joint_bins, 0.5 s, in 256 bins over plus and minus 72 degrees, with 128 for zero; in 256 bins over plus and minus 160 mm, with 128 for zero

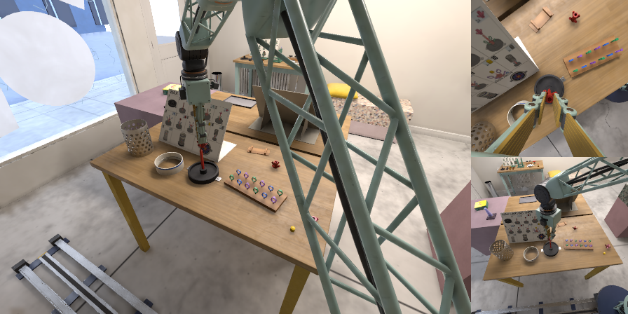R joints -25 37 81 0 62 94, 814 368 204, 0 0 -100, -94 -35 0, 20. Torso joints 56. Base. Camera 67 212 651, 80 1 -59, 2 -100 0

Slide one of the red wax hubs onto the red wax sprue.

127 129 129 128 126 128 0 128 128 128 128
